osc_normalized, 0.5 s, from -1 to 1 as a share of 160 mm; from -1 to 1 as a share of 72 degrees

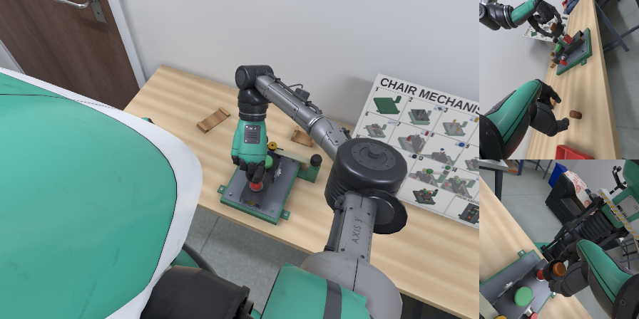R 403 -25 971, 0 1 -100, -94 -35 0, 29, tips 14 16 124, 15 74 125, 6 45 63, -10 43 56, -22 42 51. L 383 262 910, 34 -1 -94, -47 86 -18, 23, tips 15 -20 124, 15 -73 125, 6 -43 74, -10 -40 66, -22 -39 60. Base. Camera 9 -166 1664, 49 23 -84, 41 -91 -1

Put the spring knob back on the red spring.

[0.012, -0.027, -0.008, 0.000, 0.000, 0.000, 0.71, 0.000, 0.000, 0.000, 0.000, 0.000, 0.000, 0.000, 0.000, 0.000, 0.000, 0.000, 0.000, 0.000, 0.000, 0.000, 0.000, 0.000, 0.000, 0.000, 0.000, 0.000, 0.52, 0.000, 0.000, 0.000, 0.000, 0.000, 0.000, 0.000, 0.000, 0.000, 0.000, 0.000, 0.000, 0.000, 0.000, 0.000, 0.000, 0.000, 0.000]
